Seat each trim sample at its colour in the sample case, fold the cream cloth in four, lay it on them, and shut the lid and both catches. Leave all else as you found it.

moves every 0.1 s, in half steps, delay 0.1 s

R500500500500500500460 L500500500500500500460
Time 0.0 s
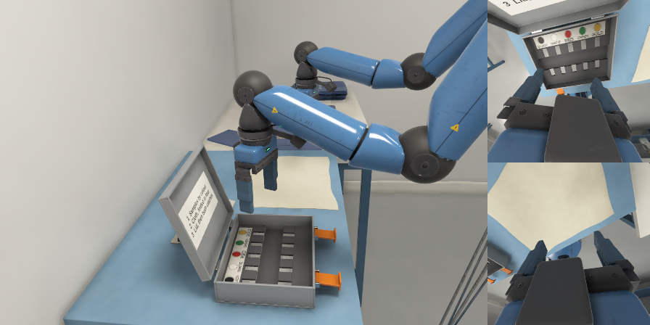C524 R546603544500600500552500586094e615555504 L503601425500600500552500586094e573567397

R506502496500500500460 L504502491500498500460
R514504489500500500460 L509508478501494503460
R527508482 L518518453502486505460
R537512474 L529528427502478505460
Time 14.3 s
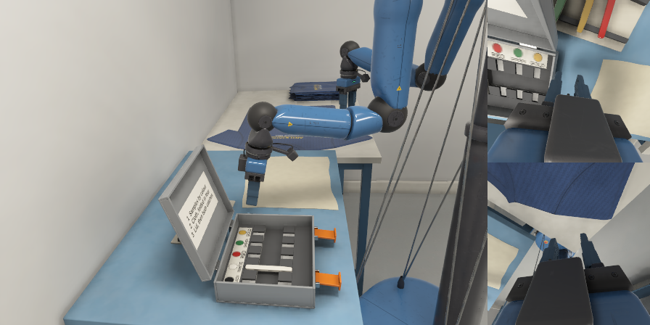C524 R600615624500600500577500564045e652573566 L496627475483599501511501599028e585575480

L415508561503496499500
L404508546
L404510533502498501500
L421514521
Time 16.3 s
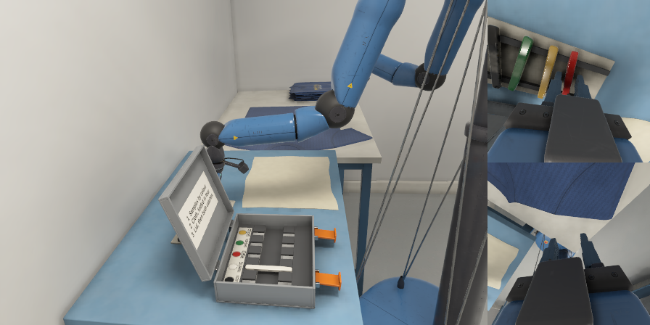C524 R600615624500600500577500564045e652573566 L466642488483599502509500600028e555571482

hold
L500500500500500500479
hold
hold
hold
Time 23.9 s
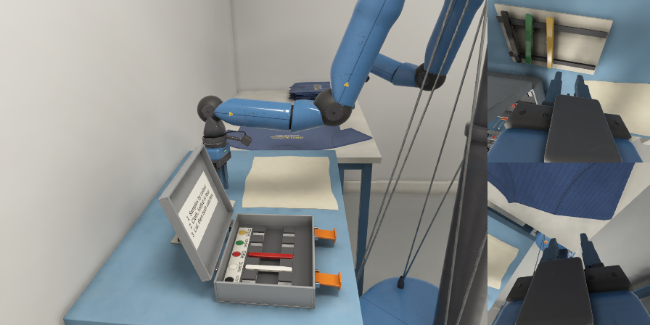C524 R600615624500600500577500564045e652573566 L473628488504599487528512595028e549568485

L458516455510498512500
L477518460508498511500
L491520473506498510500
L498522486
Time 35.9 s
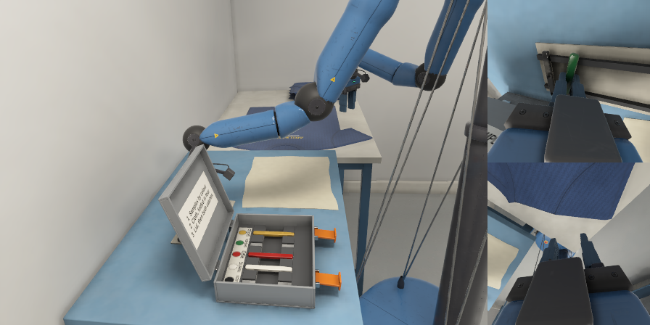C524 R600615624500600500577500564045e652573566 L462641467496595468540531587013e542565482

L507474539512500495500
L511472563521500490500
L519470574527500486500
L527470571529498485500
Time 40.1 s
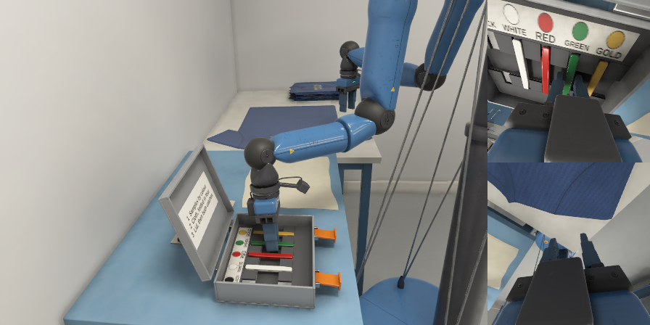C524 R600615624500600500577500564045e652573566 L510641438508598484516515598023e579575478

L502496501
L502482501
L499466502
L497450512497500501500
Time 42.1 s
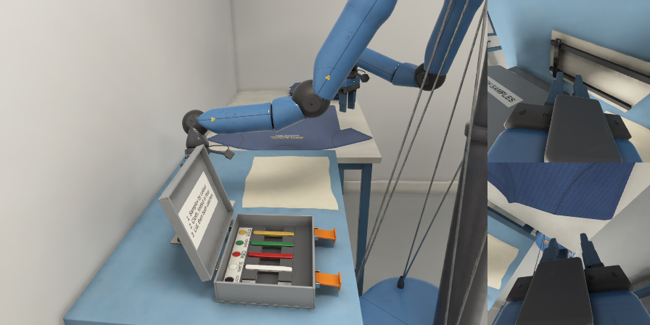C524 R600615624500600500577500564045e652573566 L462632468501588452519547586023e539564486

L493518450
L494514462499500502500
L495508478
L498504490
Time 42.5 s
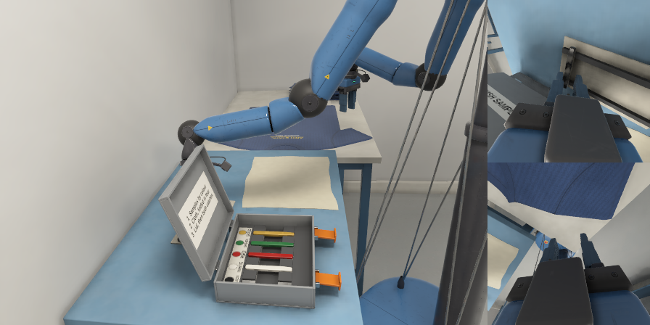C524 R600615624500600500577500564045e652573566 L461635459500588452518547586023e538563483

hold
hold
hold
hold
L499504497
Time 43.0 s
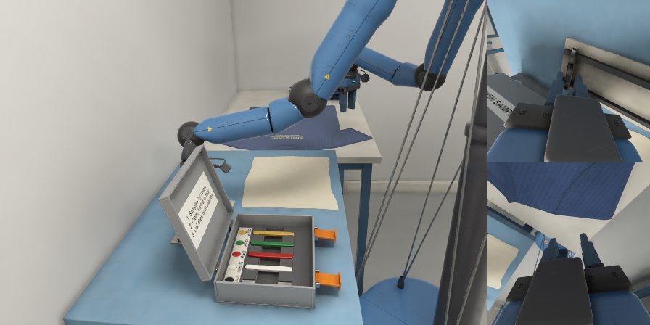C524 R600615624500600500577500564045e652573566 L461635459500588452518547586023e538563483

L499510497
L499518493500502500500
L500524491
L501522489
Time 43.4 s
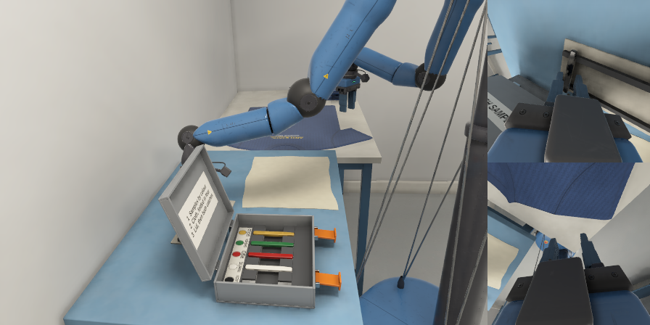C524 R600615624500600500577500564045e652573566 L461639458500588452519547586023e537562482

L500516491
L500508496
hold
L501502498500500500484
hold
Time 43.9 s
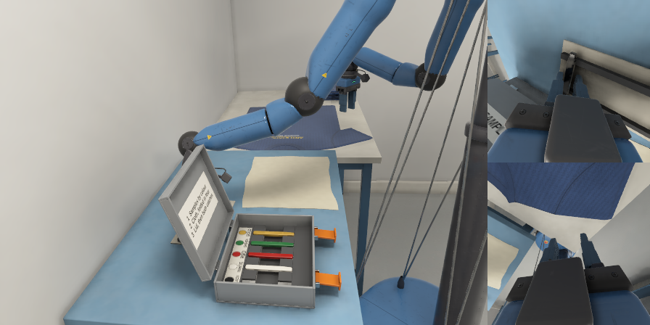C524 R600615624500600500577500564045e652573566 L461641457499588452519547586023e536561482

hold
hold
hold
L500500500
hold
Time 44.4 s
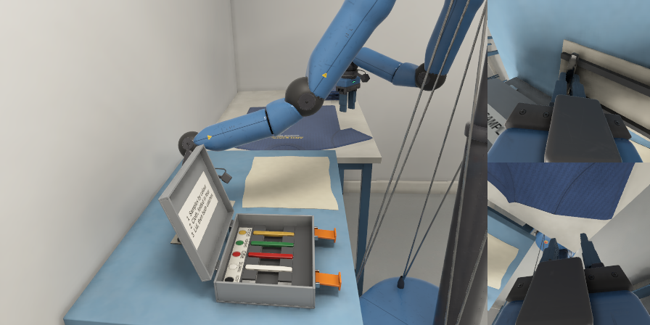C524 R600615624500600500577500564045e652573566 L461641456499588452519547586013e536561482

hold
L499498502
L500492504
L501484507
L503480513
L506480525
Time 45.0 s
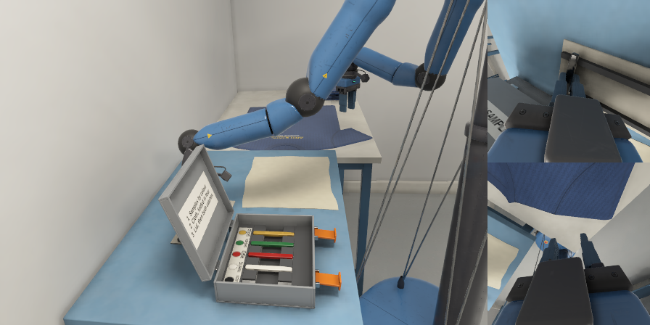C524 R600615624500600500577500564045e652573566 L461639458499588452519547586013e537562483

L507482539503500499500
L509482554510500498500
L510484565520500496500
L512486575533500492500
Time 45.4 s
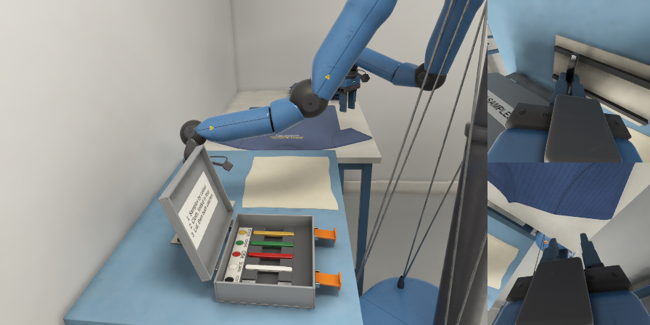C524 R600615624500600500577500564045e652573566 L462635468500590457520543588013e540564485

L516486581544500488500
L526486570546500489500
L539486553539498493500
L561486521525496494500
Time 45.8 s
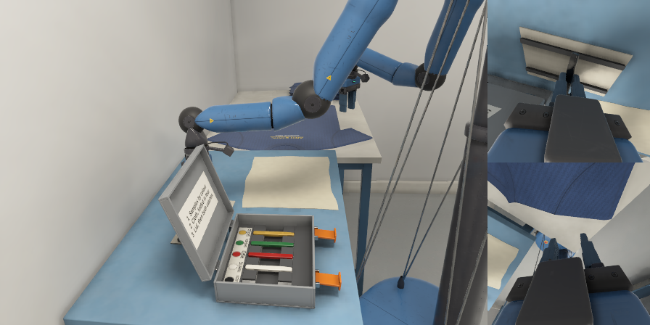C524 R600615624500600500577500564045e652573566 L467632483507599485522513597013e543566484

L582486491511496496500
L600488464500496500500
L609490446493496501500
L605490436489494499500
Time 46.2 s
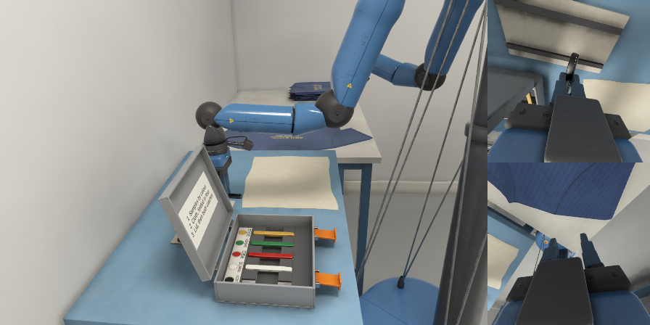C524 R600615624500600500577500564045e652573566 L486629480508599492519507598013e564573481

L595492429489494499500
L574494418491496500500
L551496405493498501500
L527498391
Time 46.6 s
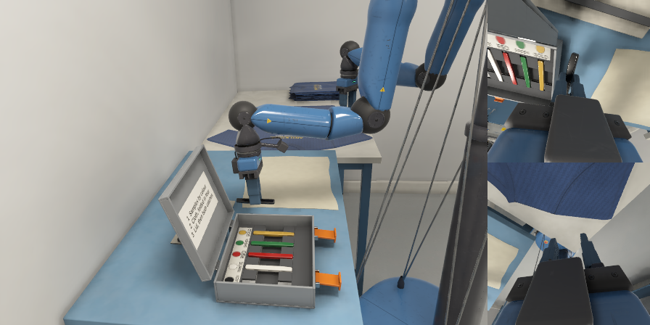C524 R600615624500600500577500564045e652573566 L504627464507599486516513598013e580575480

L510500380496500500500
L497500374
L492500371
L493500369
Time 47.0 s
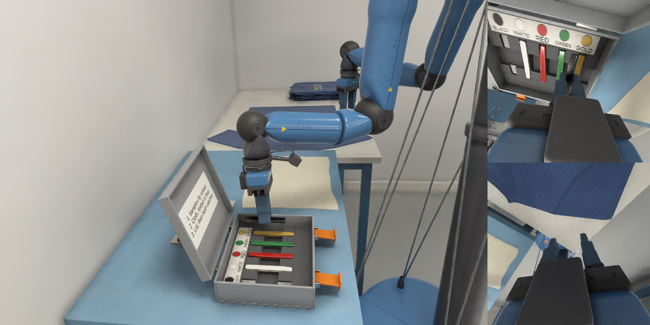C524 R600615624500600500577500564045e652573566 L506627439507599485516514598013e574575476

L494502372
L494506386
L495514406
L496526436
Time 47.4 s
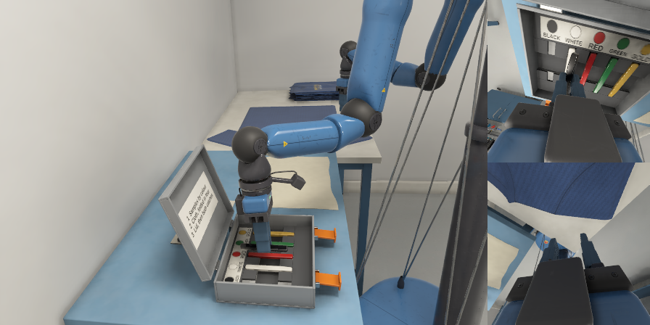C524 R600615624500600500577500564045e652573566 L504628413507599485516514598013e565572467

L496534462
L496530480
L498520490
L500510496
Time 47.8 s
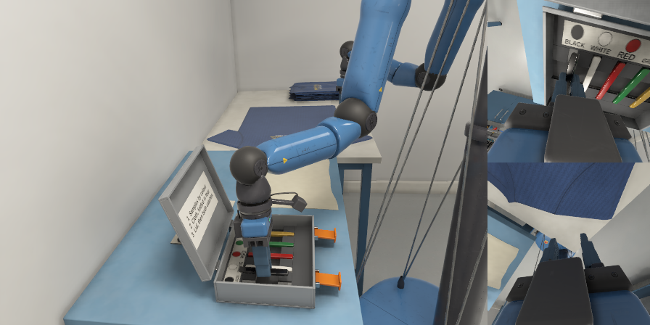C524 R600615624500600500577500564045e652573566 L503635406507598484516515598013e562571464

L501504498
hold
hold
L500500500
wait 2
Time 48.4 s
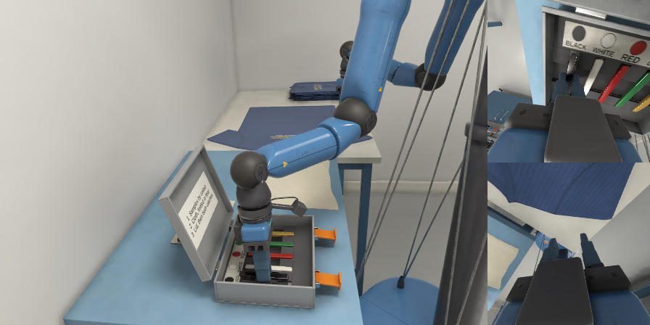C524 R600615624500600500577500564045e652573566 L503636406507598484516515598013e562571464

hold
L501502498
L504506497
L505510498
L507512499
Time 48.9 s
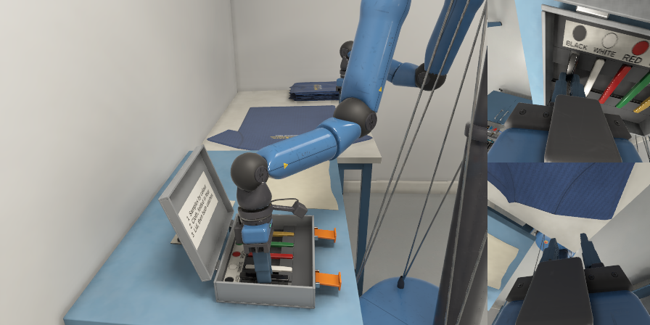C524 R600615624500600500577500564045e652573566 L504637405507598484516515598013e562571463

L505514498
L503514499
L500510500
L500508500
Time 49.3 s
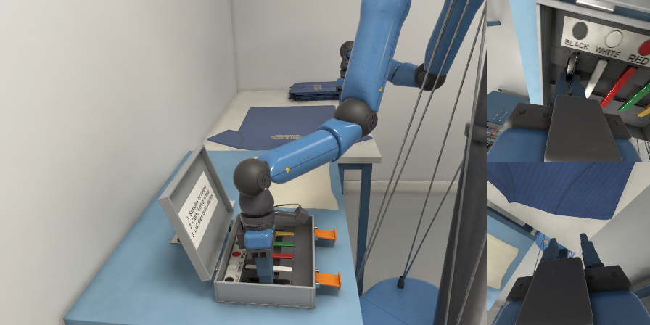C524 R600615624500600500577500564045e652573566 L505640405508598484516515598013e562571463

hold
hold
hold
R498500495500498500500 L500504500502500501510
R500500491 L500500500
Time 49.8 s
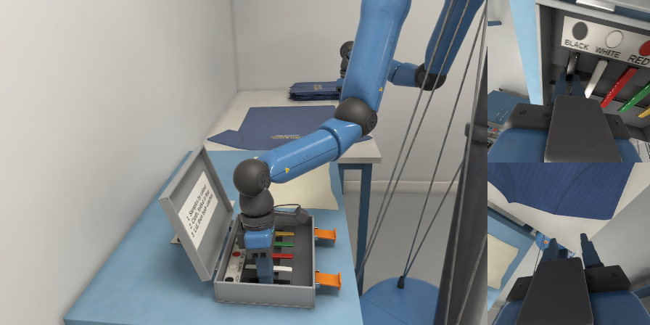C524 R600615624500600500577500564045e652573565 L505640405508598483516515598013e562571463

R500500491500498500500
R500500491502496501500
R502502492 L500500500500500500500
R502502492500498500500 L500498500
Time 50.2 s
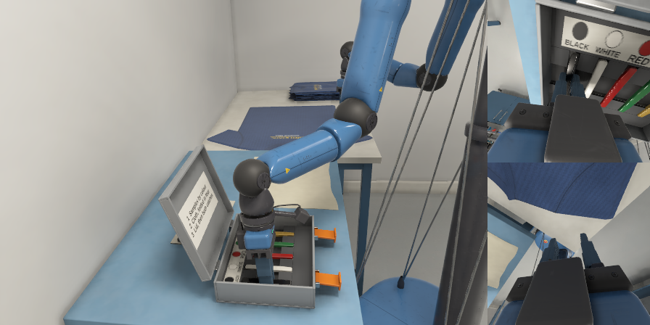C524 R600616622500600501575500566045e654573564 L505640405507598484516515598013e562571463

R500502491500496500500 L500484500
R500502491 L499468502
R500502487499494502500 L501454512
R501502480501492503500 L505446527
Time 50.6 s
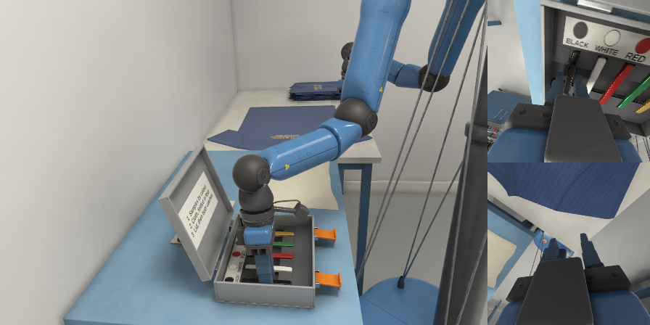C524 R600616620499600501573500568045e655574562 L504635406507598484516515598023e563572464

R503504477502492501500 L512452553
R504506478502492501500 L515466579
R503506477501492503500 L517480602
R501506476499490502500 L520486619
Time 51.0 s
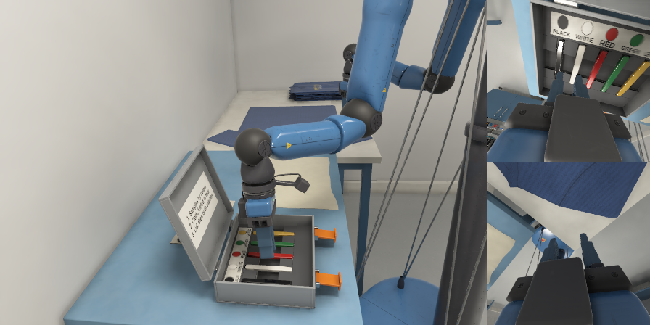C524 R600617615498600502569500572045e658575558 L507626419507598484516515598023e571574473

R501504476500490500500 L521490624
R503504477502492501500 L523494625502500501522
R501504476501492503500 L525496626
R502504474501490503500 L528496625504502500500
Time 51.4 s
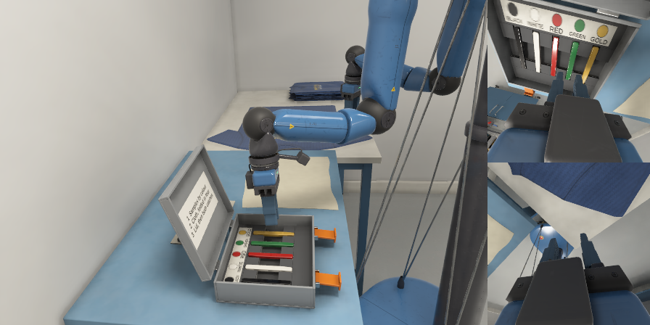C524 R601618610497600502564500577045e661575555 L511624446507598483516515598023e585575480

R502506472501490503500 L529498626505504503500
R502506474502490501500 L532500625505506503500
R502506474502490501500 L535500624507506504500
R502504474501490503500 L534502626507504504500
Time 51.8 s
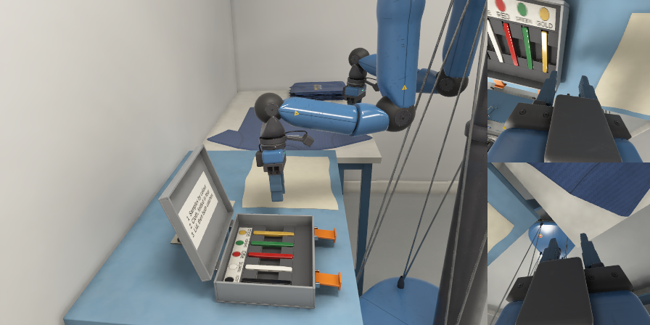C524 R601619604496600503558500582045e664575551 L518623473505599485519514597045e596575480

R502506472499490502500 L534502626507504504500
R502504474499490502500 L535502624507506504500
R501504476501490503500 L535502624508506502500
R500504478502492501500 L532500625508506502500
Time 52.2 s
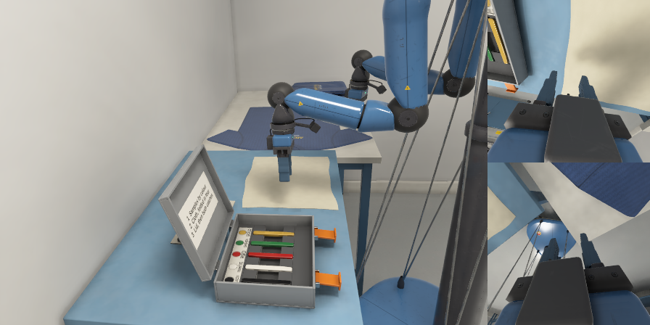C524 R601620598494600503551501586045e668575548 L526623500501599489522511597045e597574474

R501504480500494500500 L532500625507506504500
R500504482500494500500 L534502626505504503500
R502504483501494503500 L534502626506504501500
R502504483501494503500 L534500626508506502500
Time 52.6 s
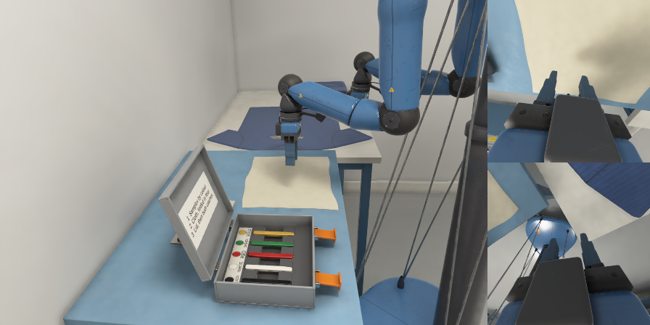C524 R601621594493600504547500589045e671575547 L533623527498600492526508596045e588575476

R502504483500492500500 L534500626507506504500
R502504483500492500500 L536500627507506504500
R501502485501494503500 L536500627506506501500
R500502487501496503500 L534498626506506501500
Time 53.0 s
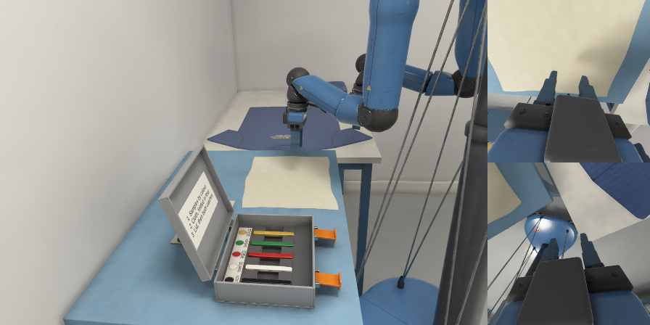C524 R602622590492600504542500591045e674575545 L540623554495600496530505595045e580575489

R501502489500496500500 L533498628507506504500
R501502494 L534500626507504504500
R501500494500498500500 L534500626505504503500
R501500494 L534498621505506503500
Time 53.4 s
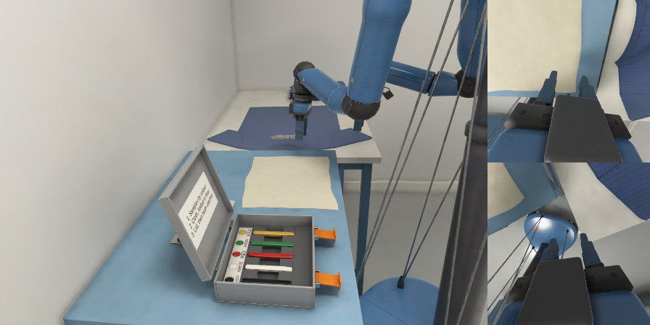C524 R602623588492600504539500592045e675575545 L547623581493600500533503594045e576571508

R500500496500498500500 L530498606505506503500
R501502494 L523498585506504501500
R499502493499498502500 L516498559
R499500493 L510498534
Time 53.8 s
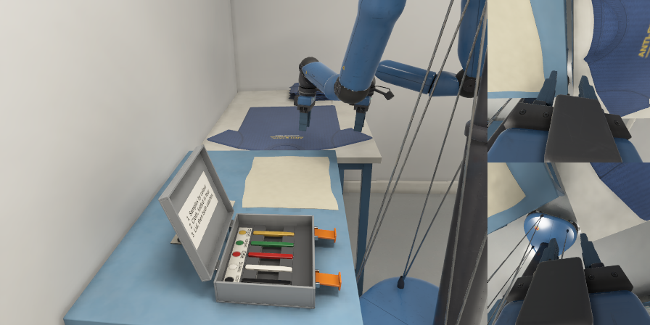C524 R602623587491600504538500592045e676575544 L553623602491600503537500593045e575564523

R500498496500498500500 L505498516502502501500
hold
L500500500
hold
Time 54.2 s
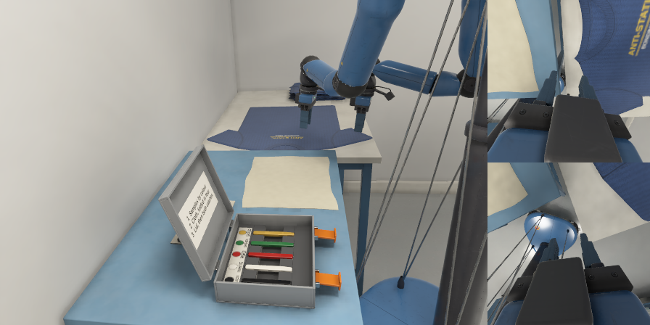C524 R602623586491600503537500593045e676575544 L554623605491600504537500593045e575563525

B500501500
B499506504
B497515511
B495525518
B493535524
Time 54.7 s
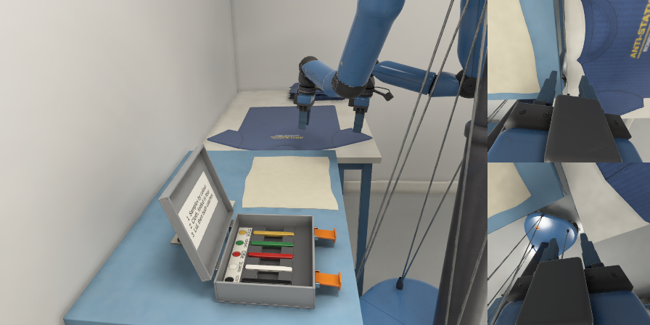C524 R598623583490600503535501594045e670575541 L550623601490599503535501594045e571563518

B492542529
B491547533
R499500497 B490549535
B490548534
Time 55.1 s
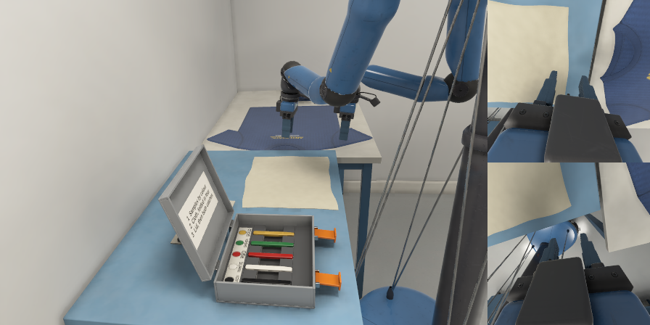C524 R577623562491600502526500597045e654575527 L528623576491600503527500596045e556563495

B491545532
B492540529
B493534524
B495525518
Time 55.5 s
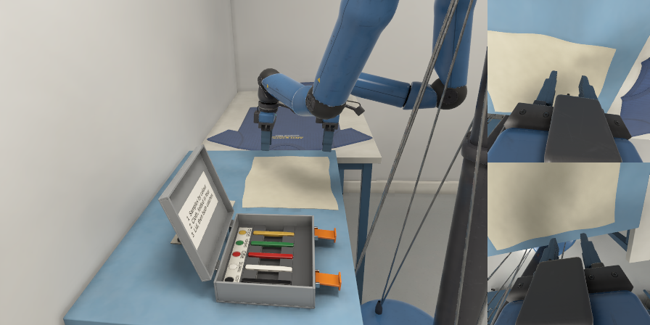C524 R560623541491600502517500599045e640575514 L509623549490600502517500598045e546563473

B498514510
hold
hold
hold
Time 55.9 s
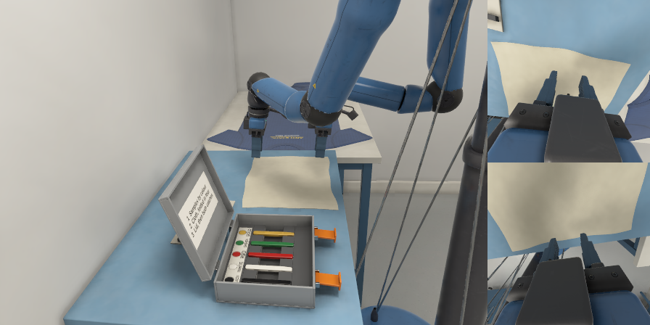C524 R555623534491600502515500599045e637575511 L504623542490600502515499599045e544563469

hold
hold
hold
hold
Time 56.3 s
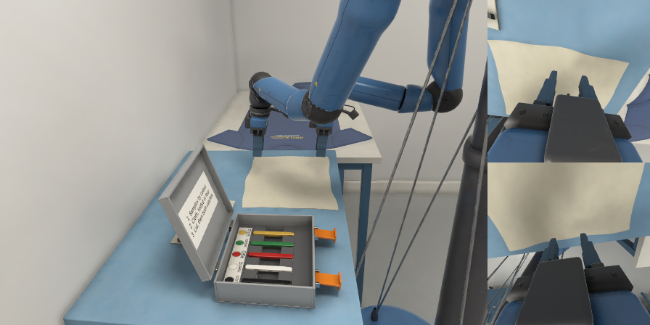C524 R556623535490600501515500599045e637575512 L505623543490600502515500599045e544563469

hold
hold
hold
R500508500501500498505 L500508500499500497505
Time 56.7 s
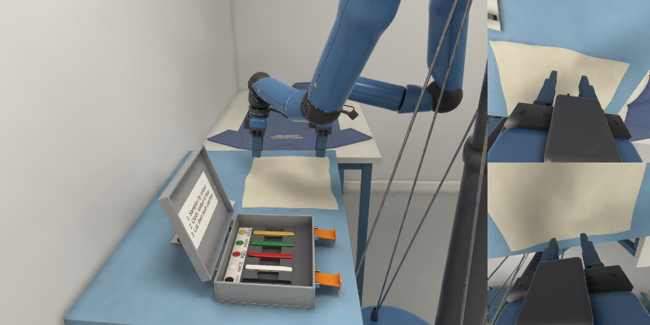C524 R556623535490600501515500599045e637575512 L505623543490600502515500599045e544563469

R501520498500500496500 L499520497
R502538496499500493500 L499538497499500493500
R501552498498502490500 L500554500498502490500
R502558501498502490500 L501560503498502490500
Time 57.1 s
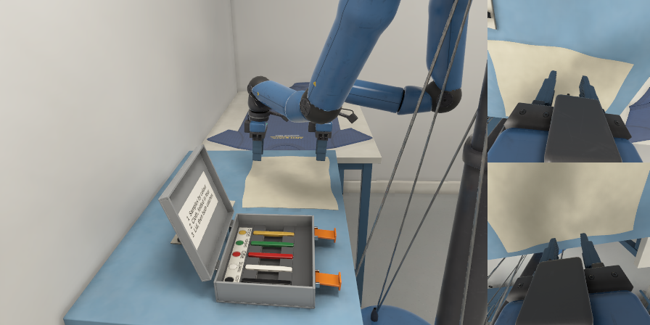C524 R556630535495600501515500599050e635575512 L505629542494600501515500599050e542562471

R502558501499502493500 L501558503500500491500
R503550499500500496500 L501548503
R501538498 L500540500501500498500
R501528498500500500500 L501528498
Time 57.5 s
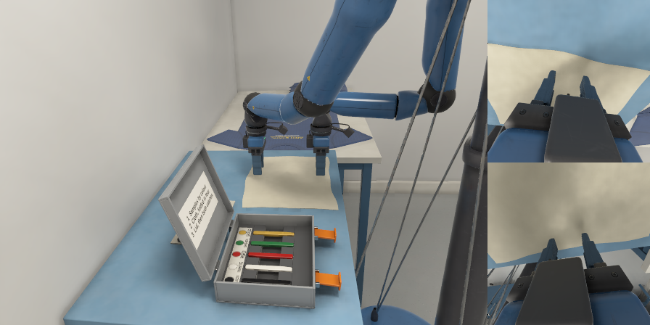C524 R556642535500600500516500599050e633575513 L505641543500600500516500599050e539559475

R501522498 L501522498
R500514500 L502514501500500500500
R500510500 L502508501
hold
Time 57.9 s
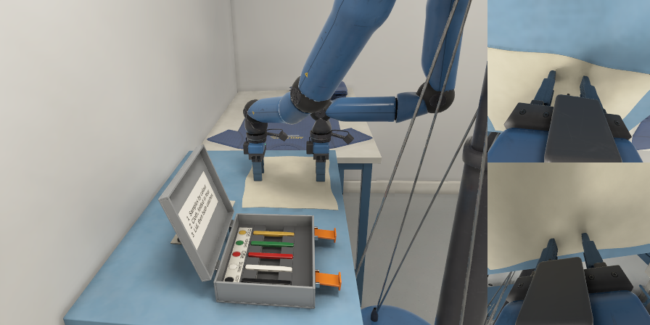C524 R556645535500600500516500599050e632575513 L505645543500600500516500599050e539557477

hold
R500508500500500500490 L501508498498500499490
R500506500500500500490 L503508499500500500490
R500506500500500500490 L503508499500500500490
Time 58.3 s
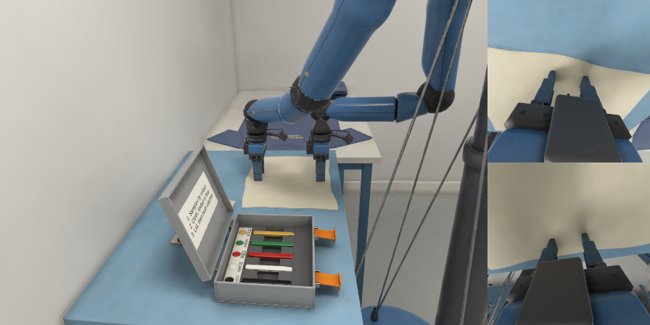C524 R556645535500600500516500599050e632575513 L505645543499600500516500599050e539557477

hold
R499504502500500500490 L501508498498500499490
R499504502500500500490 L501508498498500499490
R499506502500500500490 L501508498500500500490
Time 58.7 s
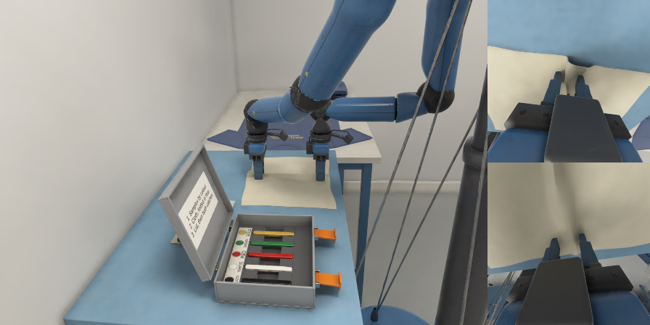C524 R556645535500600500516500599030e632575513 L505645543500600500516500599030e539557477

R500504500500500500490 L502508496500500500490
R500504500500500500490 L500506496498500499490
R500502500500500500490 L500504496498500499490
R500500500500500500490 L501500498500500500494
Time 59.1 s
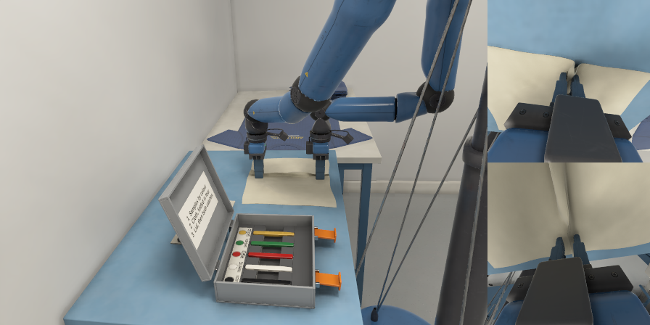C524 R556645535500600500516500599011e632575513 L505645543500600500516500599011e539557477

R500500500500500500495 L501500498500500500494
R500500500500500500495 L501498498
hold
hold
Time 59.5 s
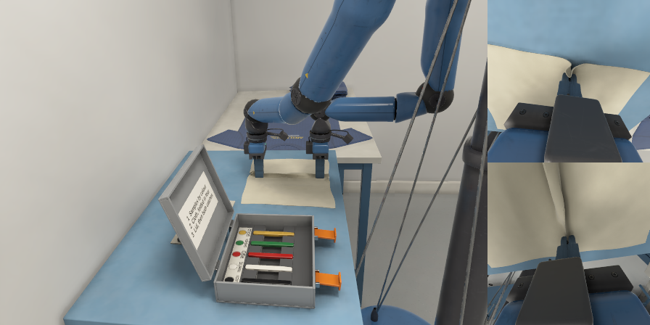C524 R556645535500600500516500599003e632575513 L506645543500600500516500599003e539558476

L500500500
R502498501 L499498502
R504488506503500499500 L501488507503500499500
R504476515507500499500 L504476515507500499500
R506454529514500498500 L506454529514500498500
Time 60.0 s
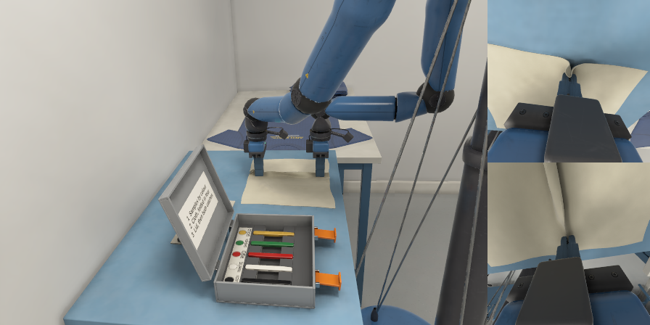C524 R556642537500600503516497599003e633575513 L506642545500600502516498599003e540559475

R507434541521500497500 L507434541521500497500
R507424548524500496500 L507424548524500496500
R508420553525500494500 L508420553524500496500
R508418557525500494500 L508418555524500496500
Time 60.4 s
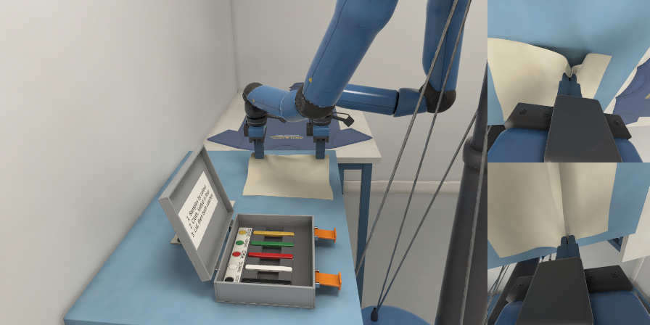C524 R558626547503598519515480597003e633575513 L507626555503598519515480597003e541561472

R508420560524500496500 L509422558524500496500
R509424563524500496500 L509424563522500495500
R510426565522500495500 L510426565522500495500
R511426568522500495500 L511426568522500495500
